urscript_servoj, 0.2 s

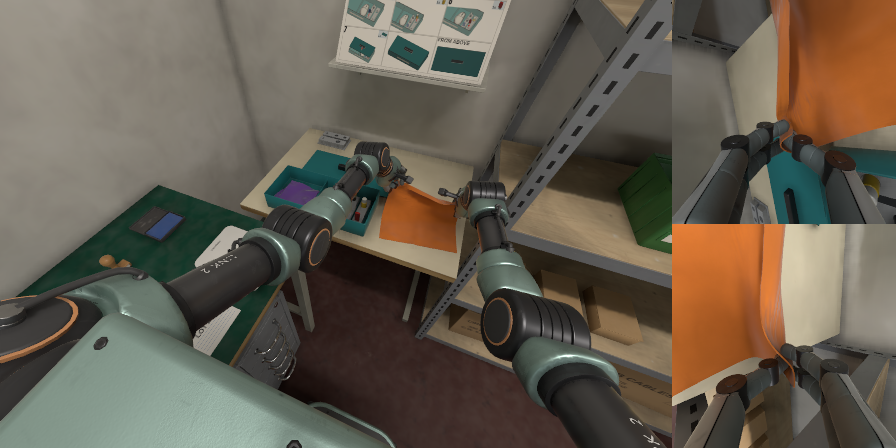R joints 53 -12 35 -13 -46 13, 806 -111 894, 66 3 -75, 75 -3 66, 0, tips 0 -3 145, 12 4 148, -12 4 147. L joints 56 -8 33 10 -50 -19, 809 89 920, 60 -27 -75, -71 24 -66, 0, tips 0 6 146, 12 -2 147, -12 -4 147. Torso joints 733. Base. Head 22 50. Camera 128 29 1490, 59 24 -77, 37 -93 0
servoj([0.9166, -0.2017, 0.6031, -0.2309, -0.8094, 0.2278]) # right
rq_move(255) # right
set_thumb([0.000, -0.003, 0.145]) # right
set_index([0.012, 0.004, 0.148]) # right
set_middle([-0.012, 0.004, 0.147]) # right
servoj([0.9767, -0.1442, 0.5846, 0.1721, -0.8780, -0.3237]) # left
rq_move(255) # left
set_thumb([0.000, 0.006, 0.146]) # left
set_index([0.012, -0.002, 0.147]) # left
set_middle([-0.012, -0.004, 0.147]) # left
set_torso([0.733])
set_base([0.000, 0.000, 0.0000])
set_head([0.3832, 0.8719])

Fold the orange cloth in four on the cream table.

servoj([0.9235, -0.2128, 0.6227, -0.2594, -0.9188, 0.2092]) # right
set_thumb([0.000, 0.014, 0.137]) # right
set_index([0.012, -0.011, 0.140]) # right
set_middle([-0.012, -0.008, 0.141]) # right
servoj([0.9159, -0.1787, 0.7061, 0.0373, -0.9912, -0.3564]) # left
set_thumb([0.000, -0.012, 0.136]) # left
set_index([0.012, 0.013, 0.140]) # left
set_middle([-0.012, 0.010, 0.140]) # left
